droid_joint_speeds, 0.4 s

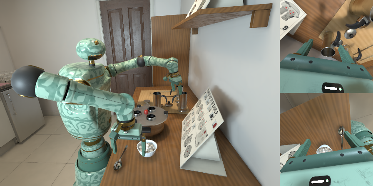R joints 7 118 -11 124 -94 74 -76, 364 -421 961, 0 0 -100, -99 10 0, 110. L joints 114 22 -104 68 -116 99 38, 641 167 1011, 19 7 -98, -39 92 -1, 84. Torso joints 276. Base. Camera 474 -916 1388, -10 94 -33, 99 8 -6

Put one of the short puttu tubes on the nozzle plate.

[0.00, 0.00, 0.00, 0.00, 0.00, 0.00, 0.00, 0.00, -0.10, -0.14, -0.05, -0.65, 0.00, -0.07, -0.24, 0.23, 0.000, 0.000, 0.000, 0.000]
